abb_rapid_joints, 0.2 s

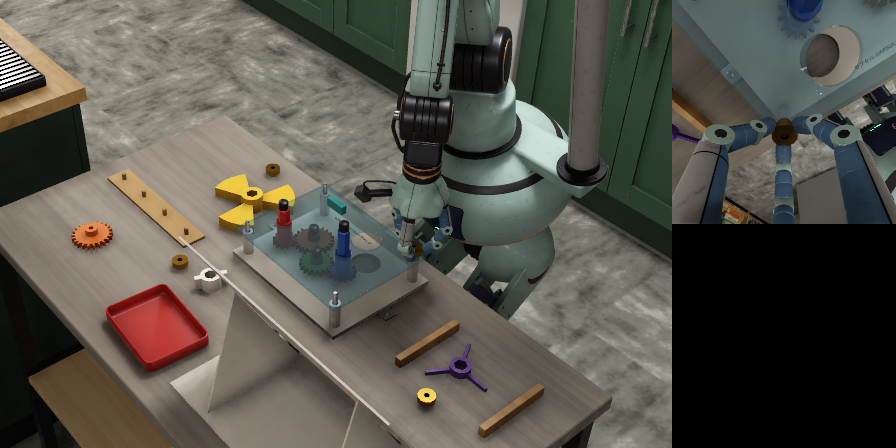R joints -32 5 134 -11 32 -163, 255 171 70, 0 -1 -100, -91 -42 1, 21, tips 0 -18 146, 16 9 146, -16 9 146. Torso joints 165. Base. Camera 1171 1030 1115, -51 -59 -63, -77 64 2
MoveAbsJ [-32.2,4.6,134.5,-11.3,32.3,-163.4], vmax, fine, tool0;
g_MoveTo 20.6;
Set_thumb [0.0,-18.3,146.0];
Set_index [16.1,8.8,146.1];
Set_middle [-16.0,8.6,145.7];
Set_torso [165.2];
Set_base [0.0,0.0,0.0];

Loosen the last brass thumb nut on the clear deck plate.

MoveAbsJ [-32.4,4.6,134.5,-11.4,32.3,-166.1], vmax, fine, tool0;
g_MoveTo 5.8;
Set_thumb [0.0,-1.2,137.3];
Set_index [-4.2,-3.1,133.3];
Set_middle [4.3,-2.4,133.1];
Set_base [-0.1,-0.1,0.0];
